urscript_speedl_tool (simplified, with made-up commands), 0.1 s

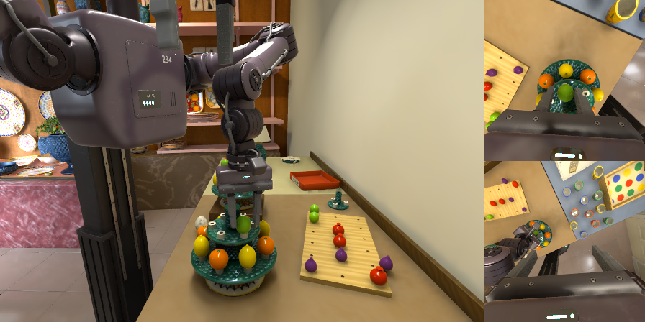R -46 -62 313, 0 100 0, -40 0 -92, 110. L 1 254 476, 0 100 0, -98 0 -20, 40. Base. Camera 1290, -1 25 97, 100 2 0

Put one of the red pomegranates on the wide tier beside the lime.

right: speedl(in_tool([-0.003, 0.001, -0.001, 0.00, 0.00, 0.00]), a=5)
right: rq_move(0)
left: speedl(in_tool([0.040, -0.123, -0.114, -0.02, 0.15, 0.04]), a=5)
left: rq_move(162)
set_base([0.000, 0.000, 0.00])
